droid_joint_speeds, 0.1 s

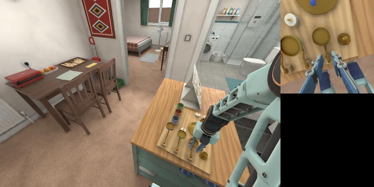R joints -7 19 -9 132 5 31 0, 367 -8 895, -3 -1 -100, -10 -100 1, 26. Torso joints 360. Base. Camera -2 171 1507, 71 33 -63, 42 -91 0

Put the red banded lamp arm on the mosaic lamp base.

[-0.02, 0.00, 0.00, 0.03, 0.00, -0.03, 0.02, 0.81, 0.000, 0.000, 0.000, 0.00]
